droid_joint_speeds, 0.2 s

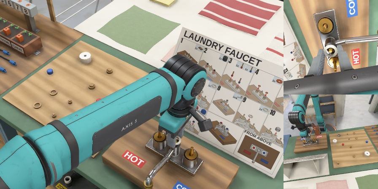R joints 18 -9 109 0 81 -100, 534 -151 127, 0 0 -100, -99 13 0, 29. Camera 4 -327 873, 61 32 -72, 47 -88 0

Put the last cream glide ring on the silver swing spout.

[0.00, 0.00, 0.02, 0.00, -0.02, 0.00, 0.84]
